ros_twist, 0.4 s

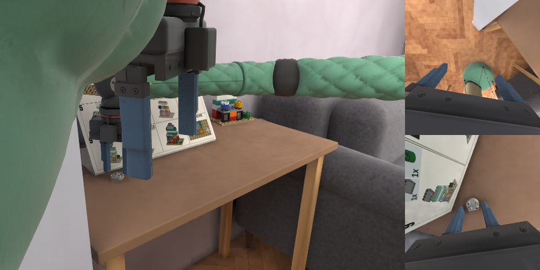R 800 243 769, -4 6 -100, -86 -50 0, 39. L 407 434 995, 0 0 -100, 41 -91 0, 110. Base. Camera 177 645 1113, 62 -71 -34, -75 -66 3

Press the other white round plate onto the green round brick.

right_twist: {linear: {x: 0.000, y: 0.000, z: -0.015}, angular: {x: 0.00, y: 0.00, z: 0.00}}
right_gripper: {position: 0.000}
left_twist: {linear: {x: 0.000, y: 0.000, z: 0.000}, angular: {x: 0.00, y: 0.00, z: 0.00}}
left_gripper: {position: 0.110}
cmd_vel: {linear: {x: 0.000, y: 0.000}, angular: {z: 0.000}}
